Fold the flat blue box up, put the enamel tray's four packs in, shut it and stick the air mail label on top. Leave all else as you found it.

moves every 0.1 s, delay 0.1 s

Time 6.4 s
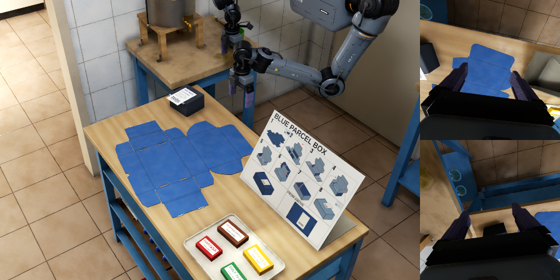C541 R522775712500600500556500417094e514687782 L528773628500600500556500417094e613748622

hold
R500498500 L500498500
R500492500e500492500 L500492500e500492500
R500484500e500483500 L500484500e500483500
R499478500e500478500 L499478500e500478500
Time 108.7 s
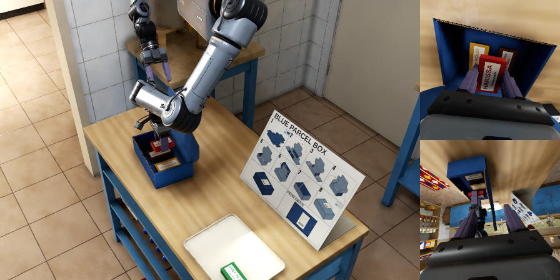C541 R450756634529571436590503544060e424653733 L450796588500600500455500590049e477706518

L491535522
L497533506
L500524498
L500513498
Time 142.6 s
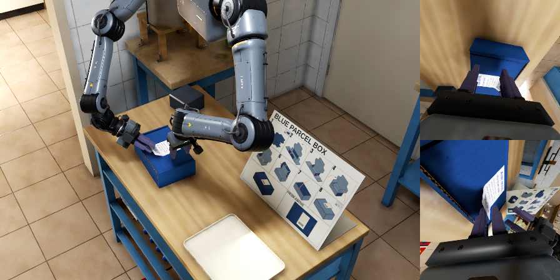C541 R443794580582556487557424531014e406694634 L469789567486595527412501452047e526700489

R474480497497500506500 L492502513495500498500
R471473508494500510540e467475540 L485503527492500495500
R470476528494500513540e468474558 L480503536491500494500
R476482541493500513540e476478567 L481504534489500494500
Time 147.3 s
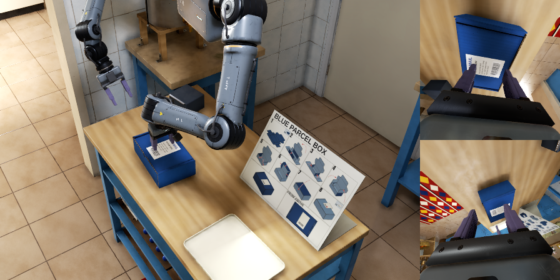C541 R411772626543584466585475547060e397663704 L453785575493597524412505452060e508710502

L515486453514499511500
L515486453512500510500
L516487453507500506500
L516488454
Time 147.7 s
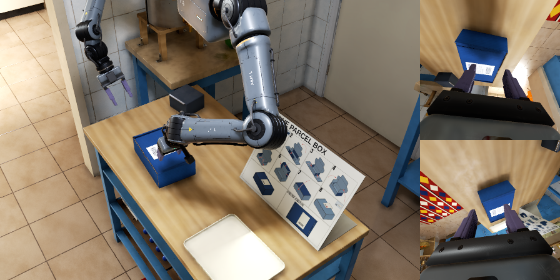C541 R411772626543584466585475547060e397663704 L461778553478587543412501452060e533693484

L513491463
L510495475
L505498488
hold
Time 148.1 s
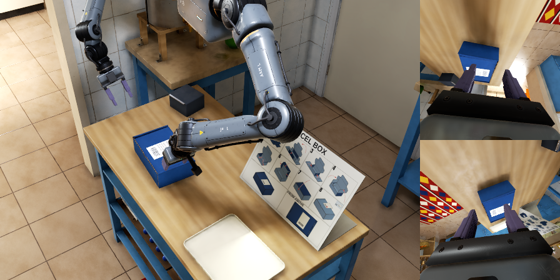C541 R411772626543584466585475547060e397663704 L466775538477587544412501452060e542680477

hold
hold
hold
L500500500500500501500
hold
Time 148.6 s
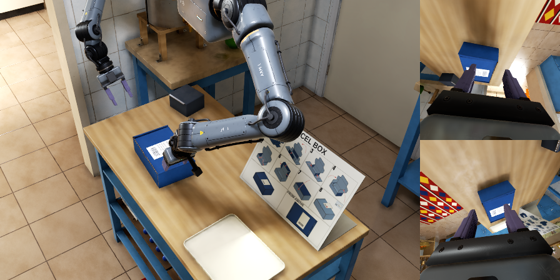C541 R411772626543584466585475547060e397663704 L466775538476587544412500452060e542680477

hold
hold
hold
hold
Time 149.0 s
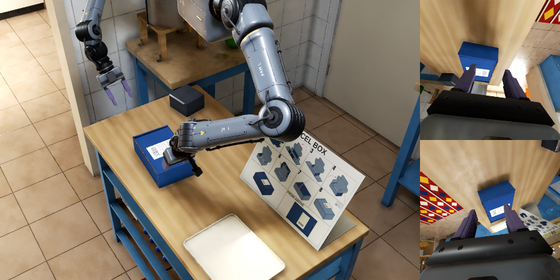C541 R411772626543584466585475547060e397663704 L466775538476587544412500452060e542679477

hold
hold
hold
hold
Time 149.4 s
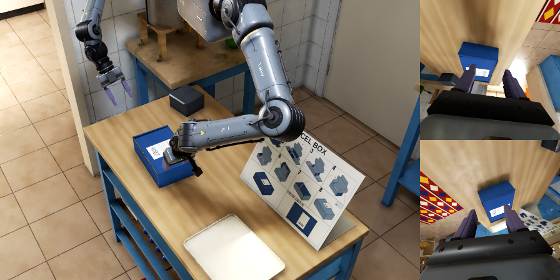C541 R411772626543584466585475547060e397663704 L466775538476587544412500452060e542679477

done
